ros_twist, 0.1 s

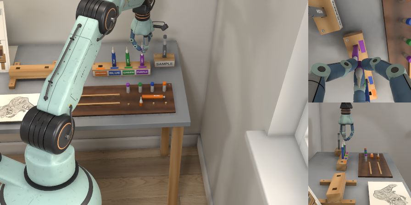R 620 9 937, -1 0 -100, -96 27 1, 9, tips 0 -12 146, 10 5 146, -12 6 146. Base. Camera -658 -606 2015, 65 29 -70, 41 -91 1

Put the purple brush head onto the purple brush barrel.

twist: {linear: {x: 0.008, y: 0.006, z: 0.003}, angular: {x: 0.01, y: -0.02, z: 0.09}}
gripper: {position: 0.000}
thumb: {thumb_x: 0.000, thumb_y: 0.000, thumb_z: 0.000}
index: {index_x: 0.000, index_y: 0.000, index_z: 0.000}
middle: {middle_x: 0.000, middle_y: 0.000, middle_z: 0.000}
cmd_vel: {linear: {x: 0.000, y: 0.000}, angular: {z: 0.00}}
